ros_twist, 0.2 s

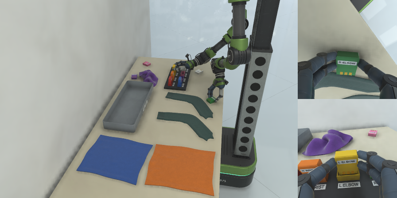R 445 -112 78, 95 -1 -30, -1 -100 1, 37, tips 0 -28 145, 12 26 146, -12 26 146. L 138 182 20, 23 21 -95, -66 75 0, 37, tips 0 27 145, 12 -27 146, -12 -27 146. Base. Camera 151 1810 1080, 22 -80 -55, -97 -23 -4

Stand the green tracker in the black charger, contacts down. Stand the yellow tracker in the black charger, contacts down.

right_twist: {linear: {x: 0.003, y: 0.002, z: -0.027}, angular: {x: 0.00, y: 0.00, z: 0.00}}
right_gripper: {position: 0.022}
right_thumb: {thumb_x: 0.000, thumb_y: 0.000, thumb_z: 0.000}
right_index: {index_x: 0.000, index_y: 0.000, index_z: 0.000}
right_middle: {middle_x: 0.000, middle_y: 0.000, middle_z: 0.000}
left_twist: {linear: {x: 0.000, y: 0.000, z: 0.000}, angular: {x: 0.00, y: 0.00, z: 0.00}}
left_gripper: {position: 0.021}
left_thumb: {thumb_x: 0.000, thumb_y: 0.000, thumb_z: 0.000}
left_index: {index_x: 0.000, index_y: 0.000, index_z: 0.000}
left_middle: {middle_x: 0.000, middle_y: 0.000, middle_z: 0.000}
cmd_vel: {linear: {x: 0.000, y: 0.000}, angular: {z: 0.00}}
